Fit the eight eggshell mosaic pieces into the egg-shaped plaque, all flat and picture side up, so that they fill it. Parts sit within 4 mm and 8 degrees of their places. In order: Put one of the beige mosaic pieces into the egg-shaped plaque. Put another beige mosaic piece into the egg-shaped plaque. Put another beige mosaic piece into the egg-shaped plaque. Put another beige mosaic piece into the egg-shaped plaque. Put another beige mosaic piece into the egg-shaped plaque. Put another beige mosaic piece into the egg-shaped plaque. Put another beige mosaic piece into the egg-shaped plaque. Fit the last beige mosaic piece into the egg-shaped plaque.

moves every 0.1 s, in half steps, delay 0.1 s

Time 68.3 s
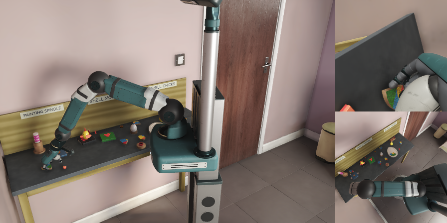C524 R348722569493585552419526447037t515511625i515582625m506543574e427599550

R494478500498504504500
R489480503494510508500
R480480505491516514500
R473488509491520520500
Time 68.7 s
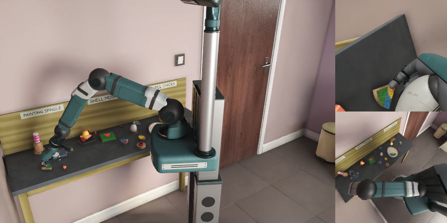C524 R347717568492586550416522450037t515511625i515582625m506543574e428595550

R469502511490520524500
R473518509491516522500
R481526507494512517500
R490518504496506510500
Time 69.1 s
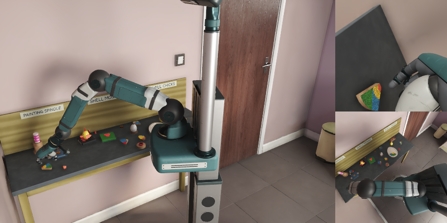C524 R340717570485588545408505461037t515511625i515582625m506543574e427599551

hold
R500500500
hold
R499502499500500500500
R496504496
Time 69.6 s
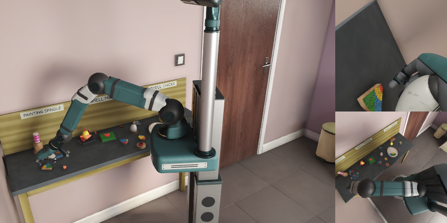C524 R339719570483588544407500464037t515511625i515582625m506543574e426601551

R492508494497502500500
R493514496
R497516497
R500518497
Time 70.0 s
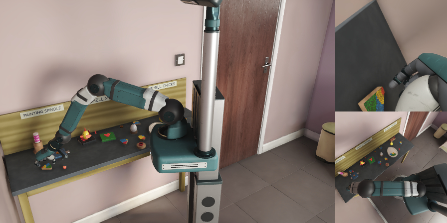C524 R338721569483589543407500464037t515511625i515582625m506543574e426603551

R501518499
R500512500
R499502501500500500500
hold
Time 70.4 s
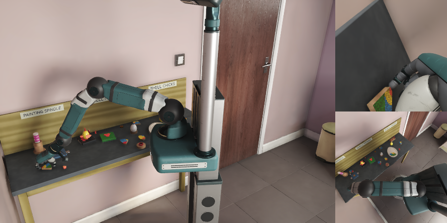C524 R338725569483589543407500464037t515511625i515582625m506543574e425606551

hold
Rt500505500i500495500
hold
Rt500505500i500495500
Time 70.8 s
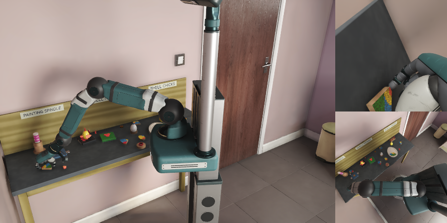C524 R338725569484589543407500464034t515513625i515580625m506543574e425606551

Rt500504500i500495500
Rt500504500i500495500
Rt500502500i500497500
Rt500506499i501494499m500500497
hold
Rt500508499i501493499m500500497
Rm500500497
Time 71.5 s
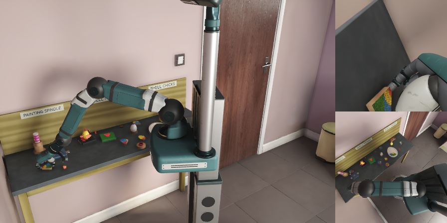C524 R338725569483589543407500464029t515516625i515576625m506543571e425606551

Rm500500497
Rm500500497
hold
Ri500493499m500500497
R501488499
R503478500
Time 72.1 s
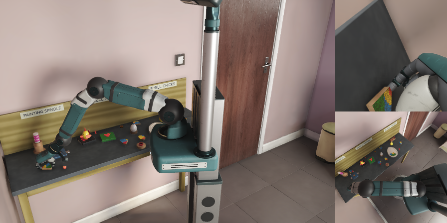C524 R338725569483589543407500464029t515516625i515576625m506544566e425606551

R507476504
R514482509500502500500
R521486513500504500500
R531490518499504499500
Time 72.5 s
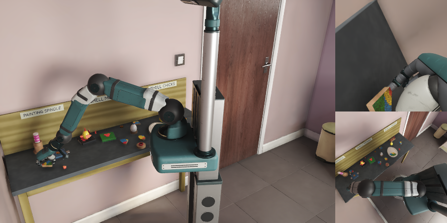C524 R339720570483589543406500465029t515516625i515576625m506544565e426602551

R549486528500506500500
R568482540500510500500
R581478547500512500500
R587478550500514497500
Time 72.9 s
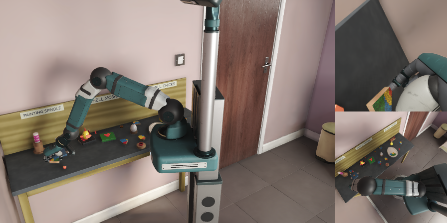C524 R349717576486589543405499469029t515516625i515576625m506544565e430594554

R589480553500514497500
R589482553500514500500
R591486554500516500500
R592490556500518500500
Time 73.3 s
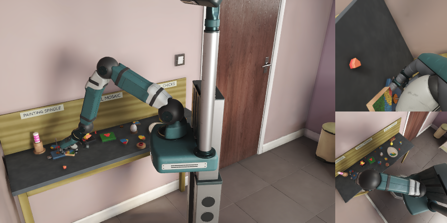C524 R368713587490589545402500479029t515516625i515576625m506544565e437585560

R592492556501518499500
R592494556501518499500
R592498556500520497500
R589500556500520500500
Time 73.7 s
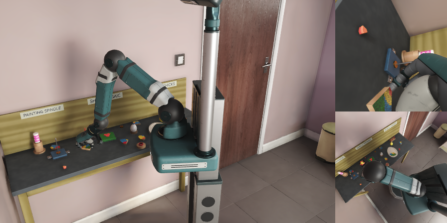C524 R388711598496589546400500492029t515516625i515576625m506544565e444579567

R592502556500522500500
R592500556501522499500
R592500556501522499500
R592500556501524499500
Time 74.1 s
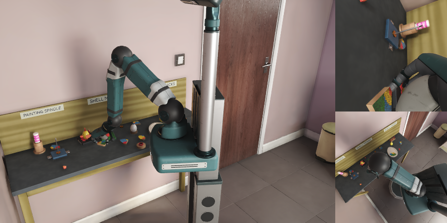C524 R407711610503589545400499508029t515516625i515576625m506544565e451576576

R592500556499524499500
R591500554499524499500
R589500553501524499500
R587500553501524499500
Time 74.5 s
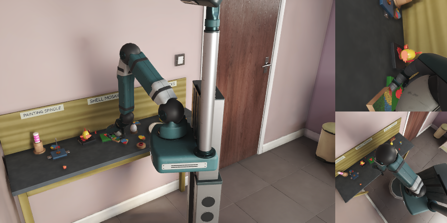C524 R426711621512589544403500526029t515516625i515576625m506544565e459575584

R584500550501524499500
R581500547501522499500
R580498546501522499500
R575498544500522500500
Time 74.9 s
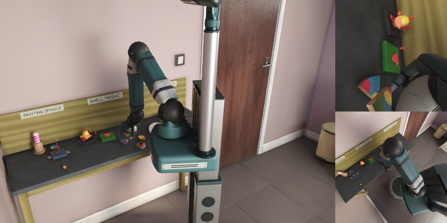C524 R444711632519589542409500542029t515516625i515576625m506544565e468575591

R561500535500518500500
R545500526501512499500
R525500515501506499500
hold
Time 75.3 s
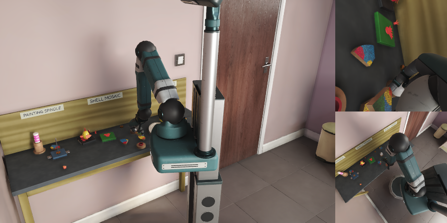C524 R457711640524589539415500553029t515516625i515576625m506544565e476575595

hold
hold
B500500503
B500500513
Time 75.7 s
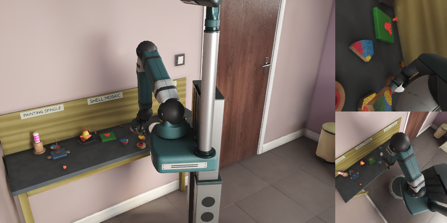C524 R458711640525589539416500554029t515516625i515575625m506544565e477575596

B500500529
R499500499 B500500544
B500500556
R499498499 B500500565
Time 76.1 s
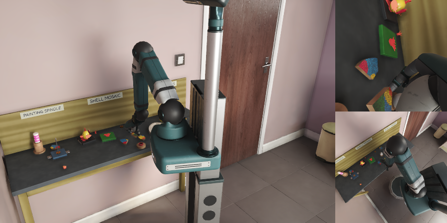C524 R448711634521589541411500545029t515516625i515575625m506544565e472575592

B500500570
R499500499 B500500572
R500500500500500500500 B500500571
B500500566
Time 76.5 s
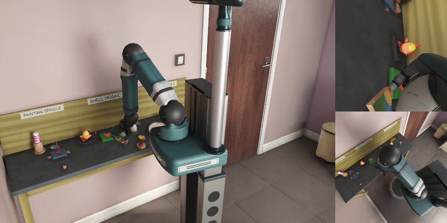C524 R429711616512589544403500525029t515516625i515575625m506544565e462575581

R500500500 B500500558
B500500546
B500500533
B500500519
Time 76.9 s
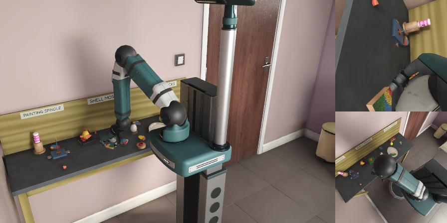C524 R418711600504589546400500509029t515516625i515575625m506544565e455575570

R501500501 B498500506
B489500500
B477500499
B464500499
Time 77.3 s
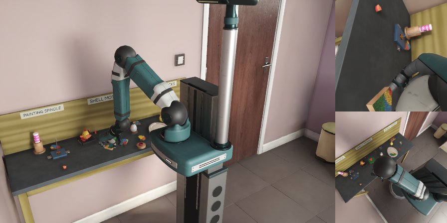C524 R418711599504589546400500507029t515516625i515576625m506544565e455575569

B453500499
B445500499
B440500499
B437500499
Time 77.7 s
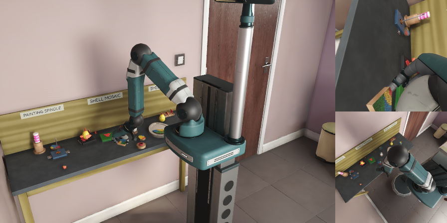C524 R437711611503589546400500507029t515516625i515575625m506544565e471575579

B437500499
B439500499
B445500500
B453500500
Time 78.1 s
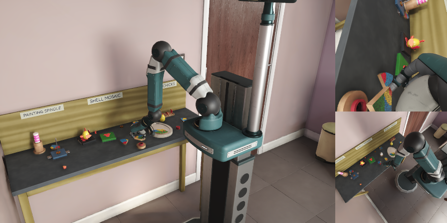C524 R460711626503589546400500508029t515516625i515575625m506544565e494575594

B463500500
B475500499
B488500500
R497500500
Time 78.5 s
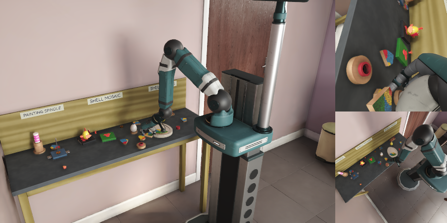C524 R472711634503589546400500508029t515516625i515575625m506544565e508575603

hold
hold
hold
hold
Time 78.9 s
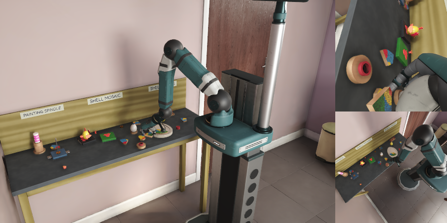C524 R471711634503589546400500508029t515516625i515575625m506544565e509575603

hold
R514500520500506500500
R530500540500512500500
R545500562500518500500
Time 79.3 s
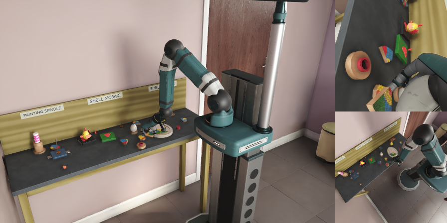C524 R473711637505589546401500511029t515516625i515575625m506544565e510575604

R555500575501522499500
R559500582501522499500
R560500583501522499500
R561504581503522500500
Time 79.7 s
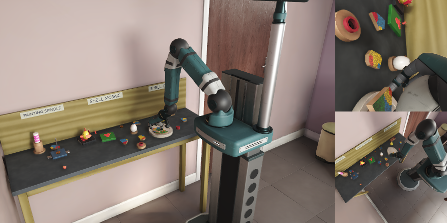C524 R484711653512589545403500526029t515516625i515575625m506544565e516575612

R556508573503520500500
R544510558501516499500
R533512543500512500500
R522512529
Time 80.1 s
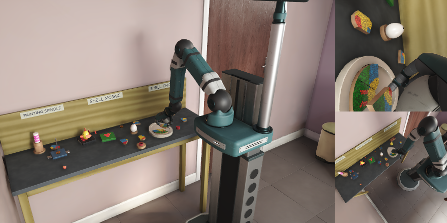C524 R494713667518588543408500539029t515516625i515575625m506544565e523578620

R514514517501504499500
R507518510
R504520504
R504512502
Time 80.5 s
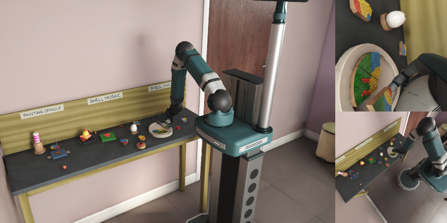C524 R497716670520588543409500541029t515516625i515575625m506544565e524581624

hold
R500500500
hold
hold
hold
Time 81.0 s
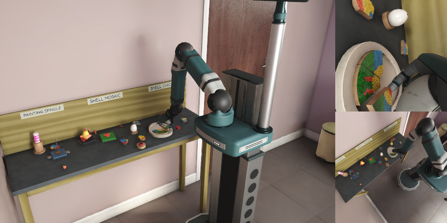C524 R497717671520588543409500541029t515516625i515575625m506544565e524583625

R501502499
R503506500501500499500
R501510501
R499510501
R500508500
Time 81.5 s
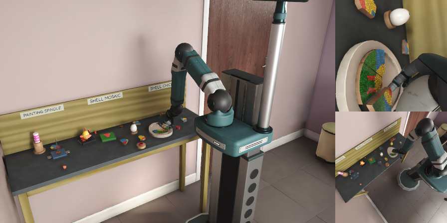C524 R498719671520588544409500541029t515516625i515575625m506544565e523584625

R501506499
R502504496500500500500
R500502494
R500504494
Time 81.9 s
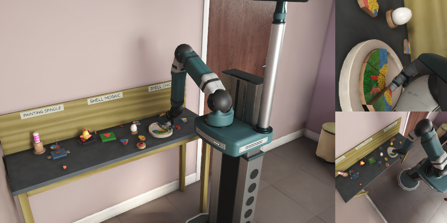C524 R498720670520588544409500541029t515516625i515575625m506544565e523585626

R500504497
hold
R500502500
hold
R500500500
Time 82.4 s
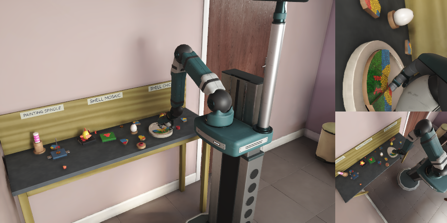C524 R498721670520588544409500541028t515516625i515576625m506544565e523586626

hold
hold
R499500501
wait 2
R500500500
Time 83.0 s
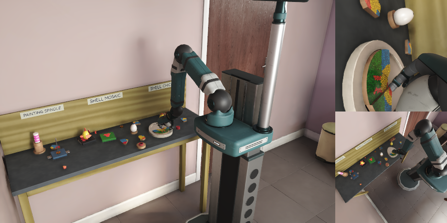C524 R498721670520588544409500541029t515516624i515576625m506544565e523586626

hold
Rt501506499i501495499m500501500
Rt500502500i500498500
Rt500499500i500501500m500499500
Rt500497500i500502500m500499500
Ri500502500
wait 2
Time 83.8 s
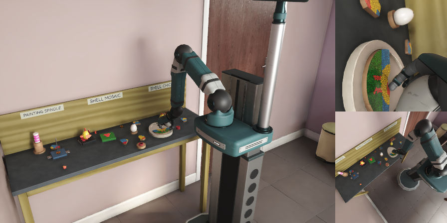C524 R498721670520588544409500541032t515514625i515578625m506543565e523586626

hold
R501502501497496494500
R501502501495492489500
R504502502496494490500
R506500500m500500504
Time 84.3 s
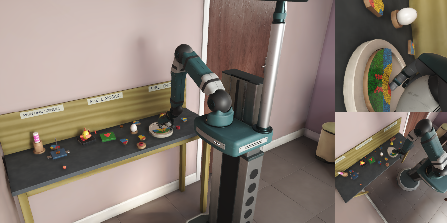C524 R498721670523587543408505538033t515514624i515578625m506543565e523585626

R503494500t500501500m500500505
R499488501
R496482501
R496476501m500500502
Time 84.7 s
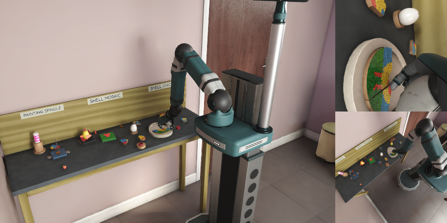C524 R498720670524587543408507537032t515514624i515579625m506543569e523584626

R493478504499498499500m500500503
R486484508m500500503
R477488514499496499500m500500503
R467490521499494496500
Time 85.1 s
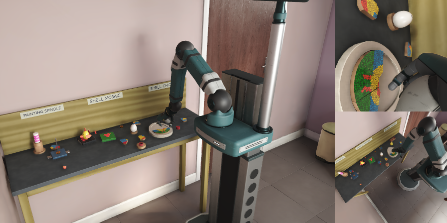C524 R497716671524587542407508536032t515514624i515579625m506543572e524580623

R448488530499490496500
R428486541499486493500
R417490546497484491500
R411492552497484491500
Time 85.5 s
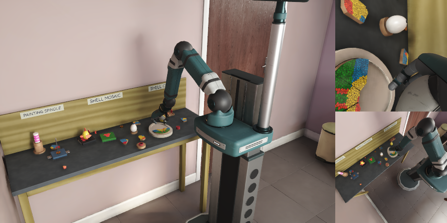C524 R486713678524587543405512530032t515514625i515579625m506543574e521581622

R408496552499486493500
R408500549499484493500
R410506550499484493500
R411510549499486493500
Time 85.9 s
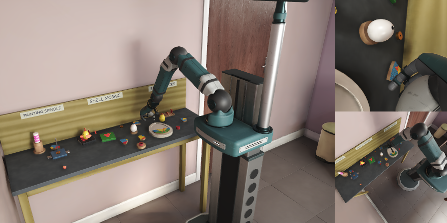C524 R466712689525586545403518518032t515514624i515579625m506543574e515589623

R417516546499486493500
R426520541502486493500
R441520531502490496500
R459514520501494499500
